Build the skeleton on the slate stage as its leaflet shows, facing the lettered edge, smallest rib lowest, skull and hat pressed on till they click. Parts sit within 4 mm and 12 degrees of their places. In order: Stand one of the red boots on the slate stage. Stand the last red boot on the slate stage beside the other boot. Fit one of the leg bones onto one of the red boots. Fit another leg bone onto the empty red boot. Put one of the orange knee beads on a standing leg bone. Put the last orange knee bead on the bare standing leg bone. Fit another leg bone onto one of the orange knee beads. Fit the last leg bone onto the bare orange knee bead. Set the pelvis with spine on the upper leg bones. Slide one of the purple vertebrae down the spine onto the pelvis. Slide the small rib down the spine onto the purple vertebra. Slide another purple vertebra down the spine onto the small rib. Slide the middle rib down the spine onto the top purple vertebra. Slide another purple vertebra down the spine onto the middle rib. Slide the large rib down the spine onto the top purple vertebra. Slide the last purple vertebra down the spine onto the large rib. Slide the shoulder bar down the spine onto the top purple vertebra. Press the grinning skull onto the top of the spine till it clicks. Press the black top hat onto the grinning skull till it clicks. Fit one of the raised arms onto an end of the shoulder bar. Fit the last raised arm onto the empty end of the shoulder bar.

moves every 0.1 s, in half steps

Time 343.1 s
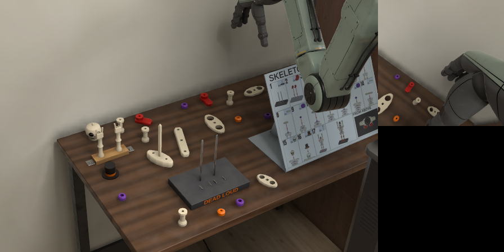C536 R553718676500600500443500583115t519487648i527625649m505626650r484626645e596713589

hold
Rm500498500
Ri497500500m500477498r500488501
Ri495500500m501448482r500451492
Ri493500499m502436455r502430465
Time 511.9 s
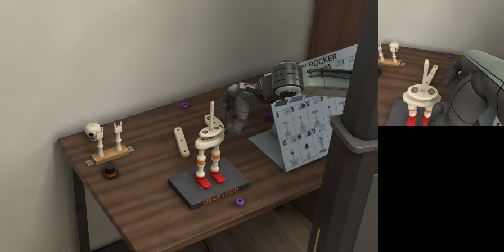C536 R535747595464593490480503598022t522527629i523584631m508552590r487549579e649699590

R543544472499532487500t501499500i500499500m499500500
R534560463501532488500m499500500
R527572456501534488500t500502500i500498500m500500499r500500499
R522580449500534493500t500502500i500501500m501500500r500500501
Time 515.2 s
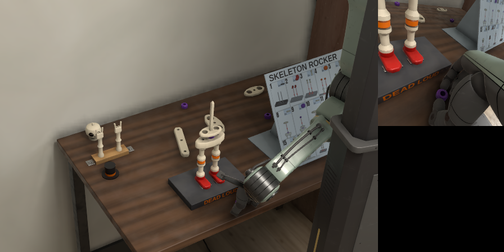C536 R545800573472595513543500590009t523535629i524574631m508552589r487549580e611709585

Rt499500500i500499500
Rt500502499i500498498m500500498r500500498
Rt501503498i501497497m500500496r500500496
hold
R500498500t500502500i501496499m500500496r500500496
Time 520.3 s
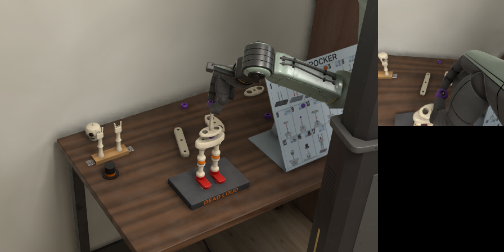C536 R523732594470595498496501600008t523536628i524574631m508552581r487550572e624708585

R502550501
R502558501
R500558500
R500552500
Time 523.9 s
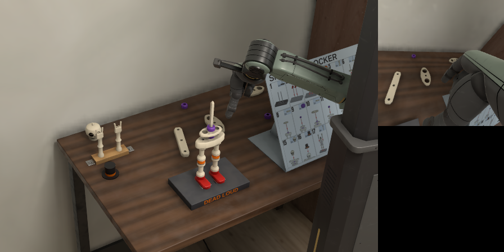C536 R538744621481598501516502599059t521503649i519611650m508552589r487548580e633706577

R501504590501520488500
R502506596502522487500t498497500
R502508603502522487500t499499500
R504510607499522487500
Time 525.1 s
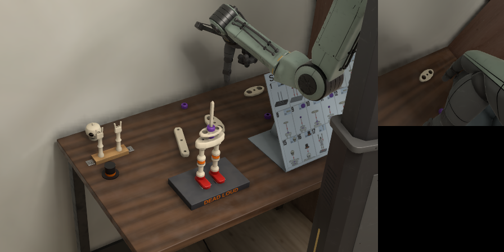C536 R547757686501600499562500578064t519499649i519613650m508552589r487548580e591707596

R539550583501522498500
R542556575503522500500
R544562569503522500500
R549566562503520500500
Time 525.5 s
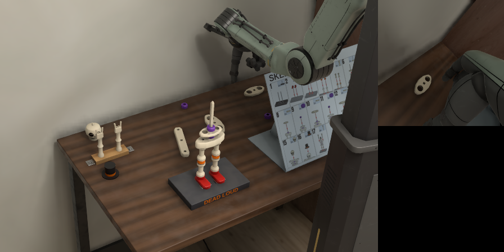C536 R557771702501600498574500567064t519499649i519613650m508552589r487548580e586704608

R550568554504518501500
R545562543504514501500
R536554531504510501500
R525540520502508501500
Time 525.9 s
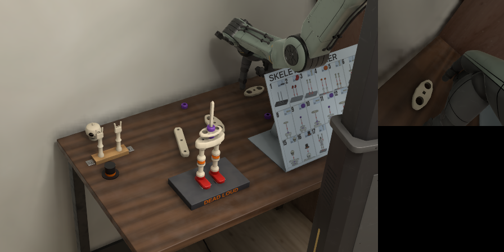C536 R566784711500600499581500559064t519499649i519613650m508552589r487548580e584700617

R513528512
R504514505
hold
hold
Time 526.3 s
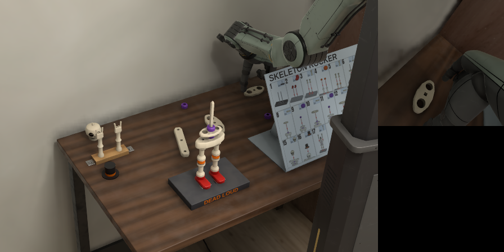C536 R567786712500600500581500558064t519499649i519613650m508552589r487548580e584699620

hold
R499508512
R498520523
R498528526
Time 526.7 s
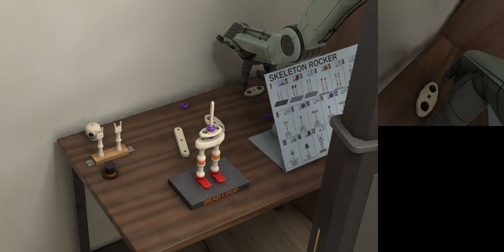C536 R567788714500600500581500558064t519499649i519613650m508552589r487548580e582697624

R500532520
R499528512
R499522504
hold
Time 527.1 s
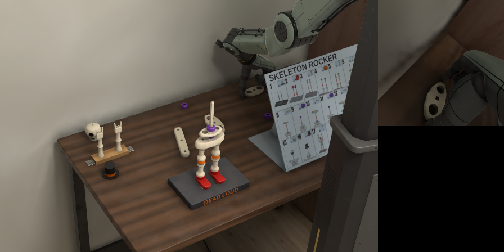C536 R567795717500600499581500558064t519499649i519613650m508552589r487548580e578691632

R500504500
hold
hold
R498500499t500502500
R498502499t500505500i500497500
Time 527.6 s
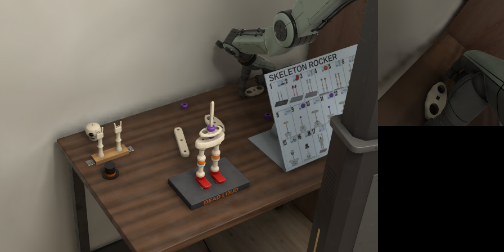C536 R567795717500600500581500558064t519500649i519613650m508552589r487548580e578691633

Rt500505500
Rt500505500i500496500
R500502500t500505500i500496500
Rt500505500
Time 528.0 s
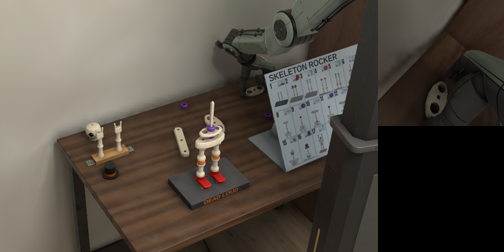C536 R567795717500600500581500558058t519504649i519611650m508552589r487548580e578690633

Rt500505500i500496500
Rt500501500i501500500
Rt500505500i501496500m500500499r500500499
Rt501508501i501492501m500499496r500500496
hold
Rt500509500i500491501m500500496r500500496
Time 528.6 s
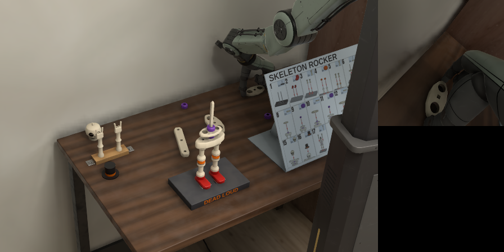C536 R567795718500600500581500558054t519507649i520609650m508552587r487549577e578690633

Rm500500496r500500497
Rm500500496r500500497
R501500498t501508500m500500496r500501497
R501484498500498500500
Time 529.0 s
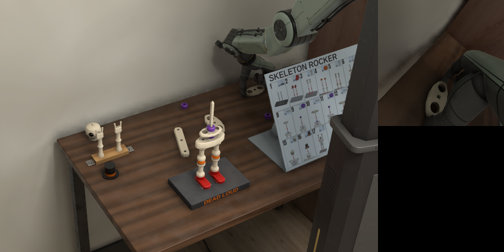C536 R567795717500600500581500558053t519508649i519608650m508552581r487549572e578690633

R498466499500496500500m500500496r500501497
R494456495500490500500
R491452491500482500500m500501497r500501497
R490454490500478500500
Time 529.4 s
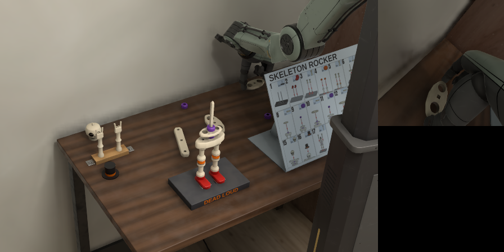C536 R566786716500600500576500565053t520508649i519608650m508552577r487550569e583697623

R487450488498474499500
R484442481498470499500m500502499r500501499
R480438476500466500500
R478436472498464499500
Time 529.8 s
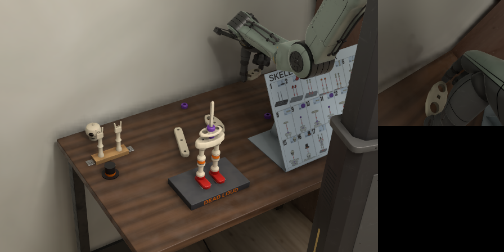C536 R562774712501600500560500580054t520508649i519608650m508554576r487551568e588703611

R475438470498464499500
R474440468497464500500
R476444465497464500500
R477446464498462499500
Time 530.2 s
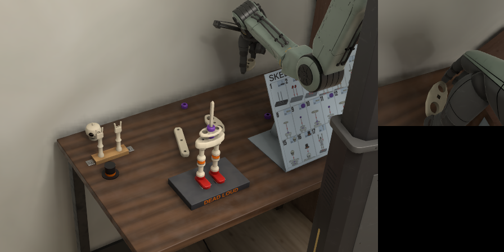C536 R557760705502600499536501593054t520508649i519608650m508554576r487551567e593706602

R475448462498462499500
R475448460497464500500
R476452458497464500500
R476456458500464500500
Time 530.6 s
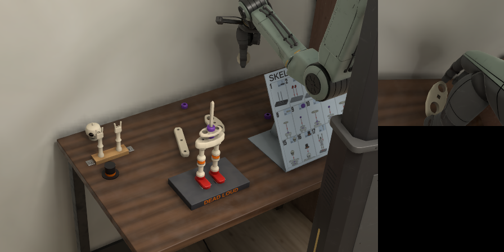C536 R552750697503600499512501599054t520508649i519608650m508554576r487551567e597708595

R476458455500464500500
R477460454497462500500
R477462454497462500500
R476466451498464499500
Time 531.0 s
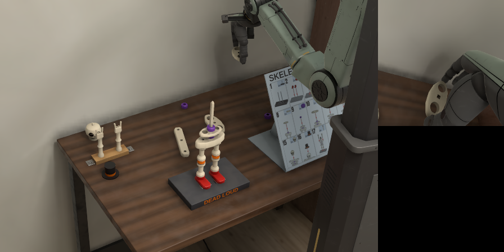C536 R547741687503600500483501599054t520508649i519608650m508554576r487551567e600709589

R476466451499464502500
R478468449499464502500
R479470448497464500500
R480474446497464500500
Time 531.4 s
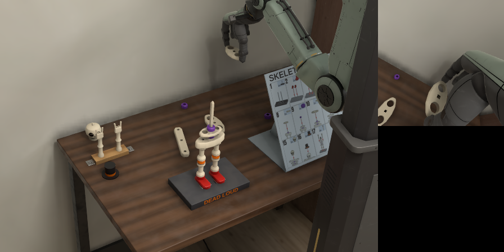C536 R542733675504600501454501589054t520508649i519608650m508554576r487551567e602709585

R480476446497462500500
R480476446499462502500
R481478444499464502500
R481480444497464500500
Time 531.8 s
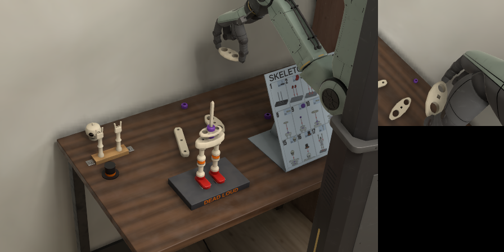C536 R537727662503600502431501572054t520508649i519608650m508554576r487551567e605709581

R482480443497464500500
R481482441497464500500
R481484441497464500500
R484486441497464500500
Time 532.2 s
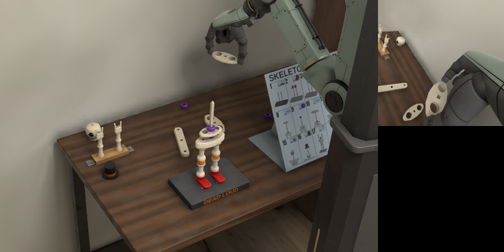C536 R533723649503600502414501550054t520508649i519608650m508554576r487551567e606709579

R485486439497462500500
R485488439497462500500
R485488439497464500500
R485490439497464500500
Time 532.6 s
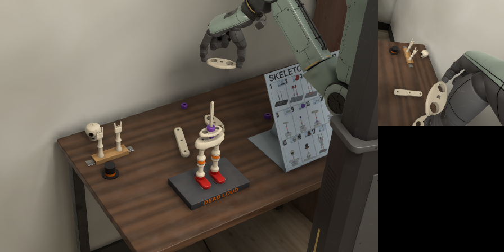C536 R530720636502600503403501524054t520508649i519608650m508554576r487551567e607709578

R486492438496464502500t499508500i501492500
R487492436496464502500
R485494435497464500500
R485496435496462499500
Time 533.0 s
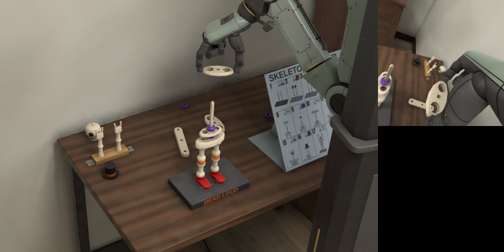C536 R527718622501600502400501496054t519508649i520608650m508554576r487551567e608709578

R488496435496462499500
R488496435497464500500
R489498433497464500500
R489500433497464500500
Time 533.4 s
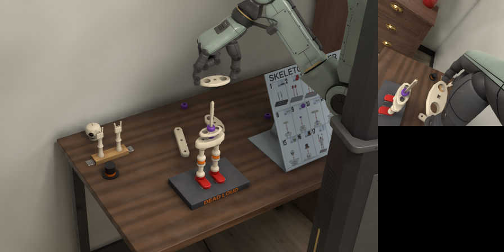C536 R525717607500600502405501468054t519508649i520608650m508554576r487551567e608709579

R489504437496466499500
R491506444496470499500
R494510461497480500500t501508500
R496518478497490500500
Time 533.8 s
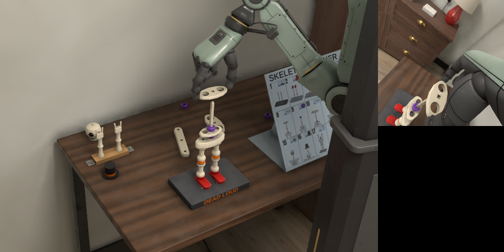C536 R523719595500600501414501449054t519508649i520608650m508554576r487551567e607709579

R499516492497496500500
R501508498
hold
hold
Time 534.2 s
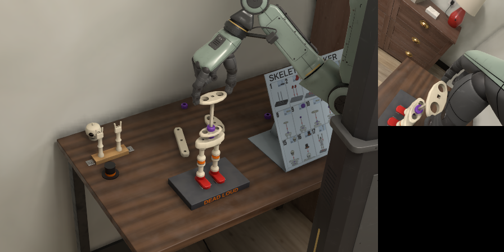C536 R523721594500600500415500447054t519508649i520608650m508554576r487551567e609709578

hold
hold
R500502500503500500500
R500504503504500501500
R500504503
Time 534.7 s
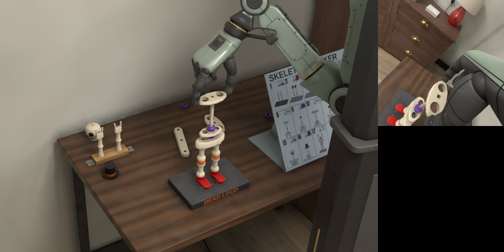C536 R523722594500600502415501447054t519508649i520608650m508554576r487551567e609709578

R502506501502500501500
R500508500
R500508500
R500508500
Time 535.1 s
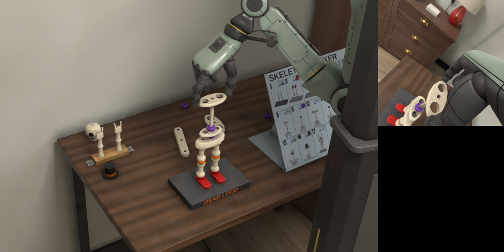C536 R523723594500600502415501447054t519508649i520608650m508554576r487551567e610709577

R500508500t502508500i500492501
R500508500
R500508500
R500508500
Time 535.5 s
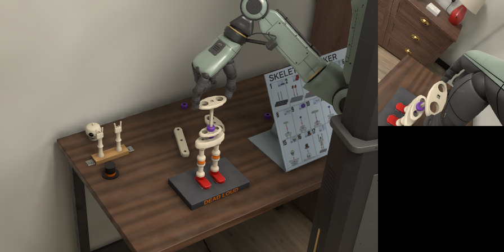C536 R523725594500600502415501447054t521508649i519608650m508554576r487551567e611709577

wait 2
R500500500
hold
R500506500497500498500
R499512502492500494500t499508500
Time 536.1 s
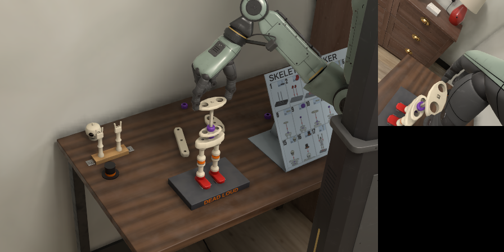C536 R523726594500600501415501447054t521508649i519608650m508554576r487551567e611709577

R498516503483500490500
R496514505476500485500
R494512508473500483500
R497512508471500482500
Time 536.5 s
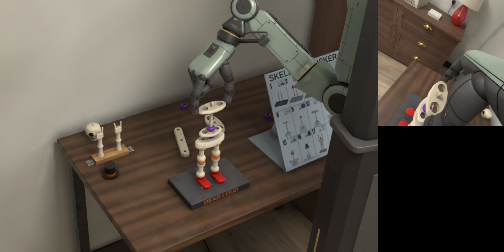C536 R523729595510598485415501447054t520508649i519608650m508554576r487551567e605709581

R498516506473502483500
R496518505476502485500
R498532503485500489500
R499550502494500495500
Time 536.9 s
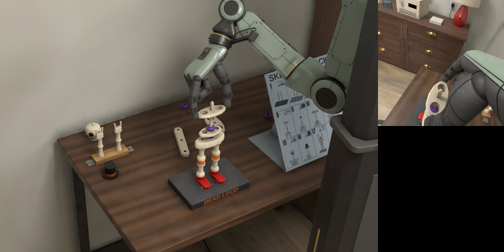C536 R522734595521593468415501447054t520508649i519608650m508554576r487551567e599709585

R500552500
R503540500
R501524498
hold
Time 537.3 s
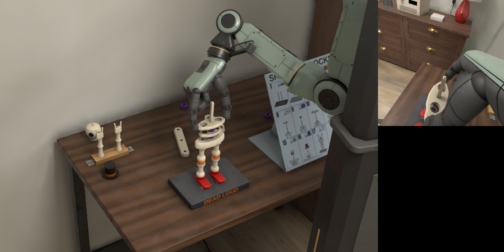C536 R523742595522592467415501447054t519508649i519608650m508554576r487551567e601709584

hold
hold
R500502500t500504500i500496500
Rt500499500i500501500
hold
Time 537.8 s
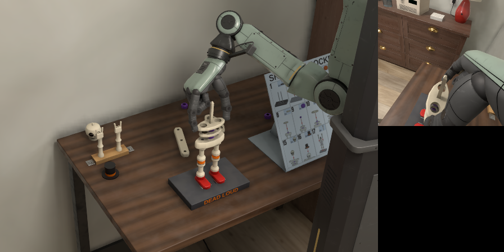C536 R522743595521592468415501447055t519507649i519609650m508554576r487551567e601709584

Rt500499500i500501500
Rt500499500
Rt500498500i500501500
R499488504t500494500i500505500m500500501r500499501
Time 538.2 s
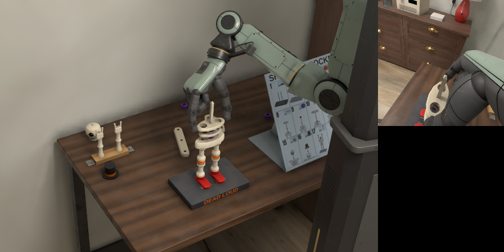C536 R522743595521592468415501447058t519506649i519610650m508554576r487551567e601709584

R496478509t500492500i500507500m500499506r500498506
R492472511i500504500m500498509r500497508
R493470510m500498509r500498508
R495480506i500498500m500500507r500499506
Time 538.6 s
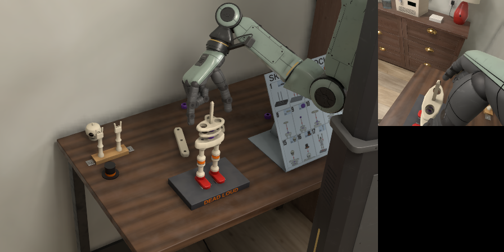C536 R521737597521592468415501447067t519498649i519616650m508552584r487548575e598709586

Rm500500505r500500504
hold
hold
R500498500t500502500i500499500r500500501
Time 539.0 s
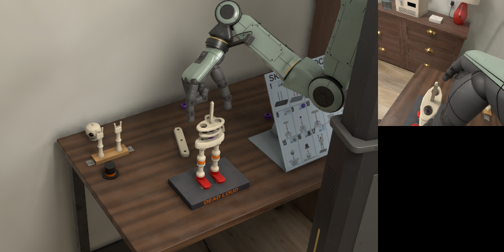C536 R521737597521592468415501447067t519497649i519615650m508552589r487548579e598709586

R500496500t500506500i500495500
Rt500509500i500492500
Rt500510500i500490500
Rt500509497i500490496
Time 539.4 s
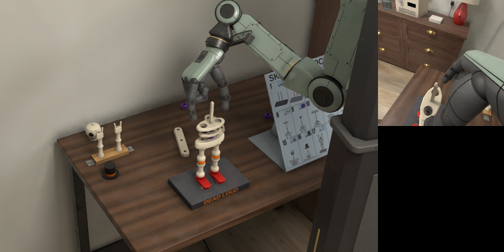C536 R521736597521592468415501447051t519508649i519604650m508552589r487548580e598709586

Rt501510491i501489490
Rt502511484i502490486
Ri502491485
Rt501506489i502492490
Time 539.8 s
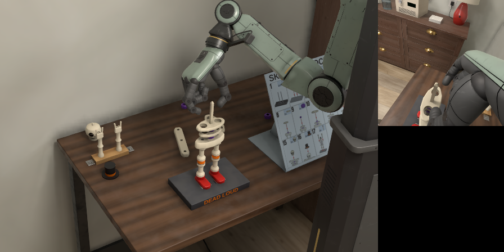C536 R521736597521592468415501447031t522521633i521590633m508552589r487548580e598709586

Rt501507494i501497495
Rt501505497i501497499 B505500500
Ri500496500 B516500500
B530500501
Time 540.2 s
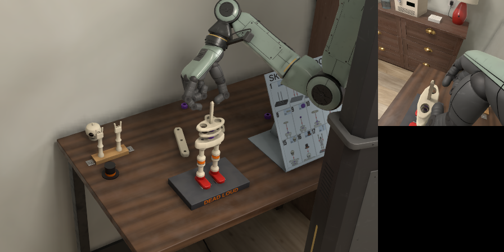C536 R520736601521592468415501447023t523526629i522585630m508552589r487548580e597709589

Rt500502500i500498500 B538500501
Rt499501500 B538500501
Rt500503499i501497499m500500498r500500498 B531500501
Rt500502500i500500501m499500500r500501500 B518500501
